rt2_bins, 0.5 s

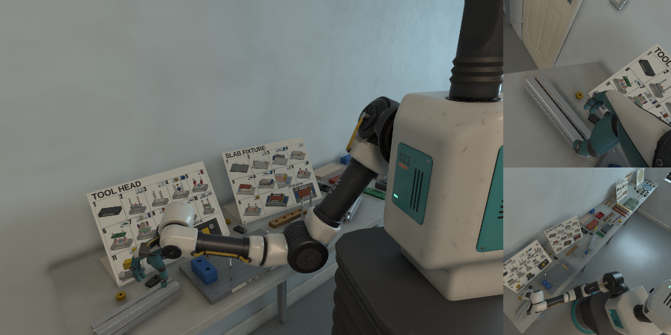R 567 -318 90, 0 0 -100, 85 -53 -1, 62, tips 15 8 124, 24 85 125, 6 85 125, -10 40 66, -21 39 59. Base. Camera 369 426 664, -11 -93 -35, -99 13 -4

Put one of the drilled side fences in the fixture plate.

0 155 144 120 129 129 73 89 128 128 128 128 128 128 128 128 128 128 128 128 128 128 128 128 128 128
